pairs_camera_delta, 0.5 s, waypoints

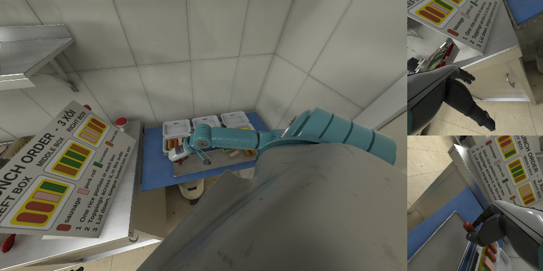R -113 118 639, -6 43 90, -98 17 -14, 4, tips 15 34 124, 15 61 125, 6 45 62. L -342 447 388, 0 65 76, 74 51 -44, 96, tips 15 12 123, 21 -106 124, 4 -106 125. Base. Head -48 49. Camera 627, 0 -65 -76

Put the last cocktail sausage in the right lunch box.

R: position x=+96 y=-59 z=+16 rotation rx=+0.1 ry=+0.3 rz=+0.4 grip=-4 thumb thumb_x=+1 thumb_y=+6 thumb_z=-2 index index_x=+1 index_y=-6 index_z=-2 middle middle_x=+0 middle_y=+0 middle_z=+1 | L: position x=+0 y=+0 z=+0 | base forward=+0 left=+0 turn_left=+0.0
